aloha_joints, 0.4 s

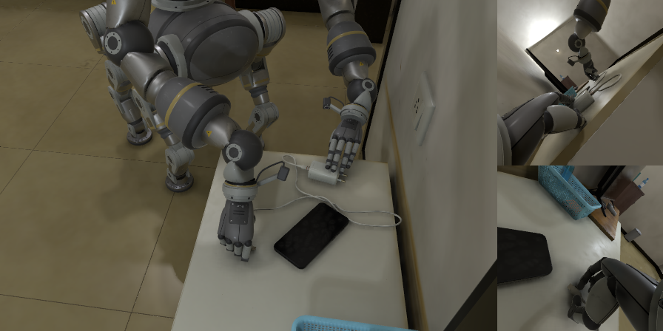R joints 67 24 -27 70 -3 -60 70, 739 -306 0, -5 4 -100, 74 -67 -7, 5, tips 15 25 91, 16 47 92, 6 38 54, -8 36 48, -18 35 44. L joints 61 14 -34 61 -66 33 70, 668 4 -7, 27 -47 -84, -43 72 -54, 35, tips 20 -59 83, 17 -105 96, 2 -108 98, -14 -93 101, -24 -87 86. Torso joints 11. Camera 1138 -594 704, -58 43 -70, 60 80 0
[1.058, 0.242, -0.587, 1.072, -1.154, 0.583, 1.219, 0.43, 0.020, -0.059, 0.083, 0.017, -0.105, 0.096, 0.002, -0.108, 0.098, -0.014, -0.093, 0.101, -0.024, -0.087, 0.086, 1.178, 0.422, -0.479, 1.215, -0.053, -1.052, 1.218, 0.06, 0.015, 0.025, 0.091, 0.016, 0.047, 0.092, 0.006, 0.038, 0.054, -0.008, 0.036, 0.048, -0.018, 0.035, 0.044, 0.011]

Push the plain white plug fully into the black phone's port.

[1.079, 0.233, -0.621, 1.011, -1.190, 0.562, 1.235, 0.25, 0.020, -0.048, 0.091, 0.018, -0.089, 0.104, 0.004, -0.090, 0.105, -0.011, -0.090, 0.102, -0.024, -0.088, 0.086, 1.184, 0.419, -0.480, 1.206, -0.052, -1.049, 1.215, 0.16, 0.015, 0.022, 0.091, 0.014, 0.056, 0.092, 0.005, 0.037, 0.061, -0.008, 0.033, 0.053, -0.019, 0.034, 0.047, 0.010]
